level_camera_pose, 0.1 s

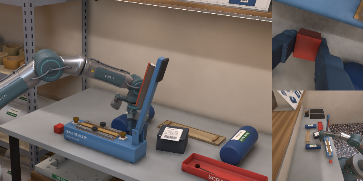R 23 828 1653, -1 100 0, -85 0 53, 34. Base. Camera 854, 1 34 94, 100 -4 0
R506707663499600500415500553034 B500500500

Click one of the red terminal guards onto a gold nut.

R506700663499600500415500553000
